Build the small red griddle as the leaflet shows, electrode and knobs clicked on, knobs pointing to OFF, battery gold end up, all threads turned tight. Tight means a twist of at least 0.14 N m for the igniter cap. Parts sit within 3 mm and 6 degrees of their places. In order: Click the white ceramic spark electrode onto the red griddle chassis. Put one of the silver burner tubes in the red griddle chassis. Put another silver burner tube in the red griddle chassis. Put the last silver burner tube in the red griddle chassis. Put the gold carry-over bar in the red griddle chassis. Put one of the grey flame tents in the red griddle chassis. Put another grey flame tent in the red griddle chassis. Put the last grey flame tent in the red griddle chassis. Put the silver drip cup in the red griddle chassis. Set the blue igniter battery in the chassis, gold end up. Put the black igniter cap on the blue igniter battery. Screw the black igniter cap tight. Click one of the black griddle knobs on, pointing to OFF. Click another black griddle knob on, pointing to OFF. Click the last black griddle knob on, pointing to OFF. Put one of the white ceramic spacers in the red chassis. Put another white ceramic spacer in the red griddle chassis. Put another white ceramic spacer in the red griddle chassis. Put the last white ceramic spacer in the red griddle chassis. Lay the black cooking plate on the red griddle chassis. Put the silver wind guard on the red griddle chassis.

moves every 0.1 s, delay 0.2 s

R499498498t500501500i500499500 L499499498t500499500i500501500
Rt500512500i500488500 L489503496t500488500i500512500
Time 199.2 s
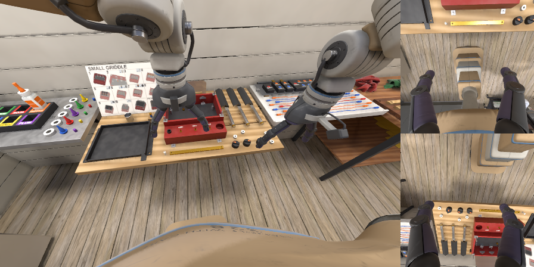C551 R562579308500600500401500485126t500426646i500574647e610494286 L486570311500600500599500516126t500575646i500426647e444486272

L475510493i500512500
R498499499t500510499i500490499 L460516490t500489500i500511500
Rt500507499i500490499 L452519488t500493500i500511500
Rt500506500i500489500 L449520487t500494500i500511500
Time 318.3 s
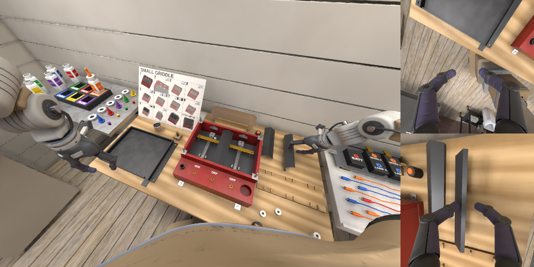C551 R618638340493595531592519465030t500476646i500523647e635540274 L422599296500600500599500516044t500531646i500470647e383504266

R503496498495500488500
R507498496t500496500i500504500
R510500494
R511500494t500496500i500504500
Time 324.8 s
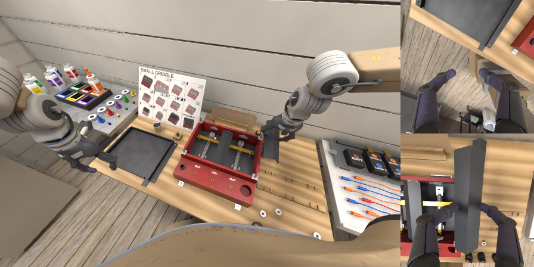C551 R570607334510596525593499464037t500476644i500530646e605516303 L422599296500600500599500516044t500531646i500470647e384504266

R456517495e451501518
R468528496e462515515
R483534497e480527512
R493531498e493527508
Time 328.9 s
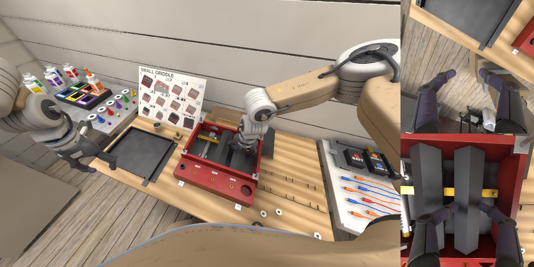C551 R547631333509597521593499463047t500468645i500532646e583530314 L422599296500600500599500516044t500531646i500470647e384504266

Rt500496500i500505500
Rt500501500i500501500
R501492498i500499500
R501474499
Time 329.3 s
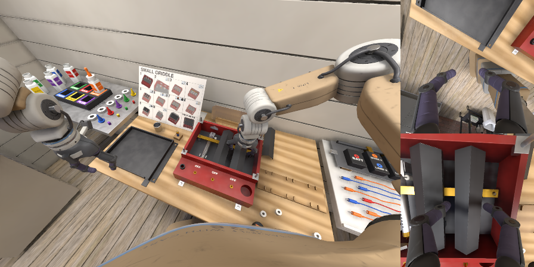C551 R547631333509597521593499463062t500460646i500539647e583530314 L422599296500600500599500516044t500531646i500470647e384504266

R507461503t500498500i500502500
R522461510
R537472517
R547485523500501500500
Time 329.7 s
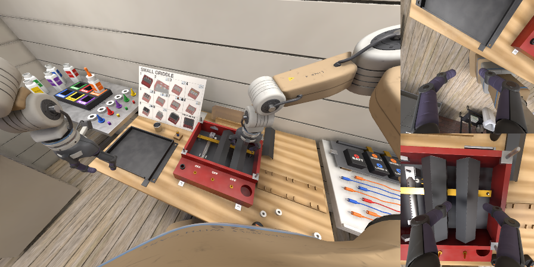C551 R551619335509597522593500463064t500460646i500540647e589522311 L422599296500600500599500516044t500531646i500470647e384504266

R552495526501501499500
R553499526
R552499526
R552500526501500500500
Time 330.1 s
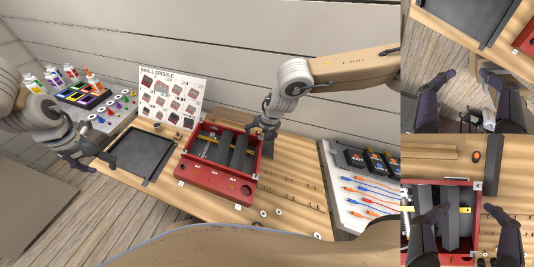C551 R570615345510597522593499463065t500459646i500541647e603521305 L422599296500600500599500516044t500531646i500470647e384504266

R551504525502500500500
R546514522e514520494
R535526517e507526499
R522537511501501499500e501529503
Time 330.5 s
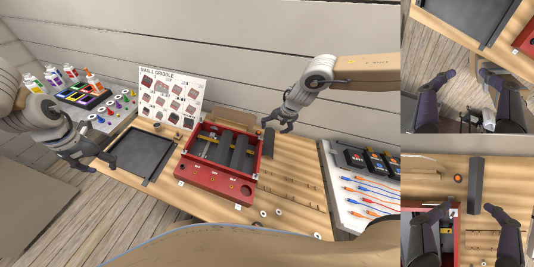C551 R592619357509597523593500462065t500459646i500541647e612525301 L422599296500600500599500516044t500531646i500470647e384504266

R510540505e493526507
R502539500
R499530499
R498515498
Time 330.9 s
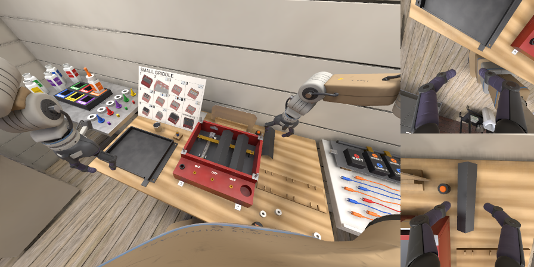C551 R597635359510597523592499462065t500459646i500541647e611536302 L422598296500600500599500516044t500531646i500470647e384504265

R499504498
hold
hold
hold
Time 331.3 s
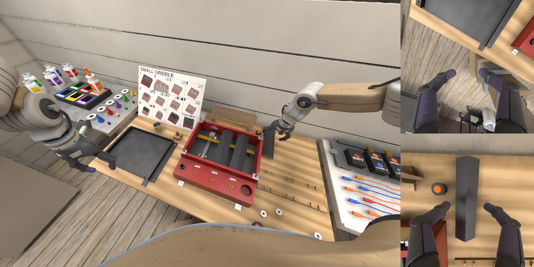C551 R597638359510597523592499462065t500459646i500541647e610538303 L422598296500600500599500516044t500531646i500470647e384504265

R499505499
R499512499
R499515499501499501500
R499515499
R499514498
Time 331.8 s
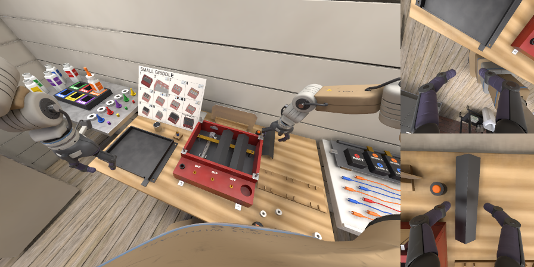C551 R597642359510597524592500462065t500459646i500541647e609541303 L422598296500600500599500516044t500531646i500470647e384504265

R499513498
R499508499
hold
hold
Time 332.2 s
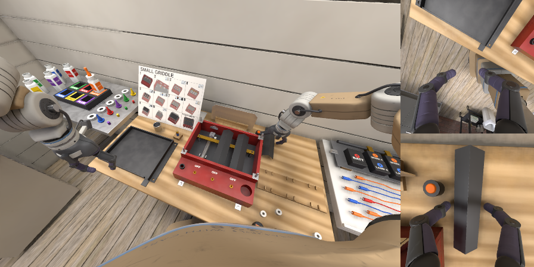C551 R596648359509597524593500462065t500459646i500541647e608544304 L422598296500600500599500516044t500531646i500470647e384504265

hold
Rt500505500i500495500
hold
Rt500505500
Rt500505500i500495500
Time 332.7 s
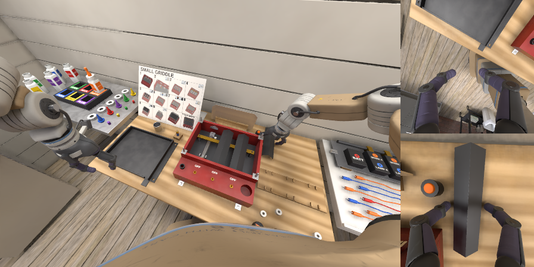C551 R596648359510597524593500462063t500461646i500541647e608545304 L422598296500600500599500516044t500531646i500470647e384504266

Rt500505500i500495500
Rt500501500i500499500
Rt500515496i500477495
Rt500529490i500457485
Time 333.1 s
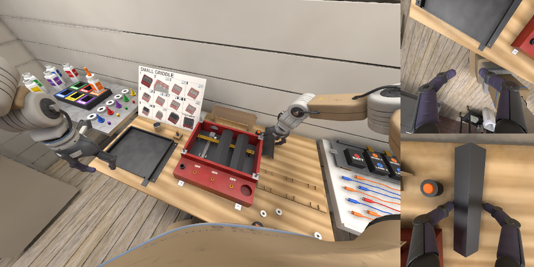C551 R596648359510597524593500462055t500467646i500539646e608545304 L422598296500600500599500516044t500531646i500470647e384504266

Rt500538483i500445474
hold
Rt500537483
Rt500532485
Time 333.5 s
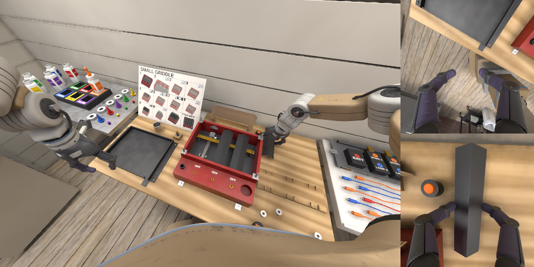C551 R596647360509596525593501462038t500476644i500530645e608544304 L422598296500600500599500516044t500531646i500470647e384504266

Ri500450474
hold
hold
R500485498
R500465498
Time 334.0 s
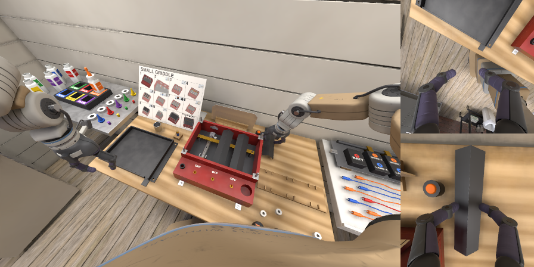C551 R596647360509596525593501462038t500476644i500530645e608544304 L422598296500600500599500516044t500531646i500470647e384504266

R500447500
R500441498
R498439498
R493440498
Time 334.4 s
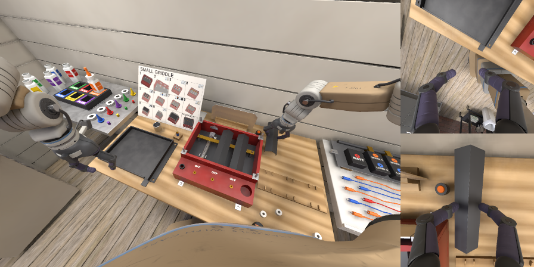C551 R596627359509596525593501462037t500476644i500530646e613534301 L422598296500600500599500516044t500531646i500470647e384504265

R479448496t500533484i500450472
R465457494e484476508
R452473492e474482515
R444486491e467489519
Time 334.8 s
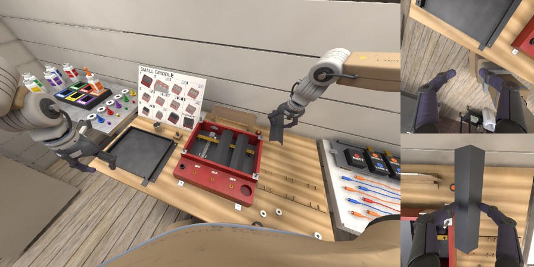C551 R589610358509596525593501462037t500476644i500530646e612524300 L422599296500600500599500516044t500531646i500470647e384504266

R442496490
R441497490
R441498490e455491517
R443498490500499500500e453490514
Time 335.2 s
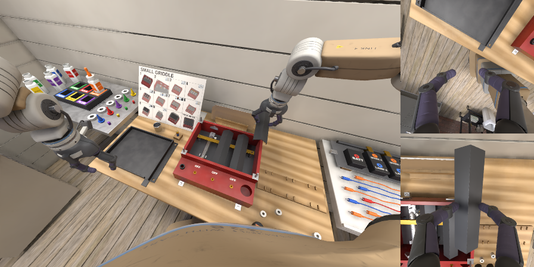C551 R566607355510596525593500462037t500476644i500530646e599521307 L422599296500600500599500516044t500531646i500470647e384504266

R442498491e450494512
R442498490e446495509
R443498491e447495505
R444498491e448500502
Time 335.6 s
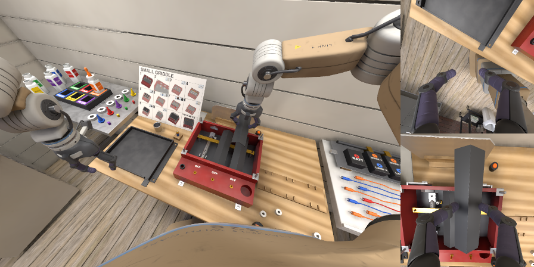C551 R540607351510596525593500463037t500476644i500530646e579518312 L422599296500600500599500516044t500531646i500470647e384504266

R443501490500499501500e446507500
R445506490e446509496
R455517492e454518496
R466529494e462525496
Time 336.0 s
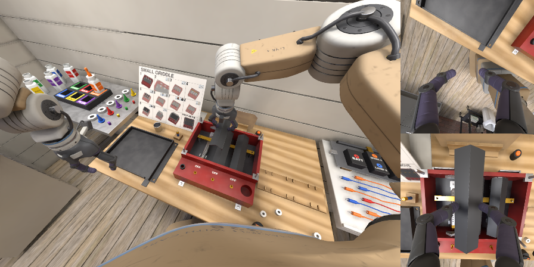C551 R520608348509597524593500464037t500476644i500530646e558519312 L422599296500600500599500516044t500531646i500470647e384504266

R482534496e475528498
R494532498
R500520499
R502507499
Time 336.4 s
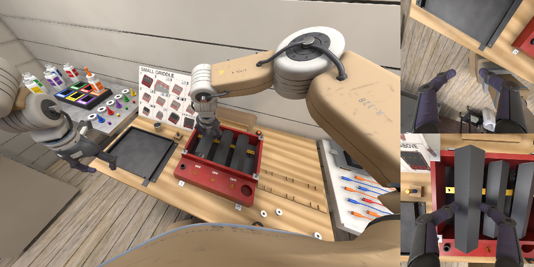C551 R510623347509597524593500464037t500476644i500530646e547528311 L422599296500600500599500516044t500531646i500470647e385504266

hold
hold
hold
hold
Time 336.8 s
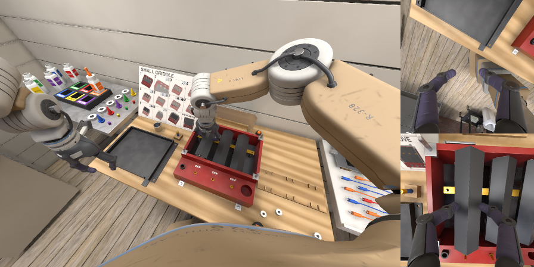C551 R510623347509597524593501464037t500476644i500530646e547530311 L422599296500600500599500516044t500531646i500470647e384504266

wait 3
R503499498
hold
hold
R502499499
hold
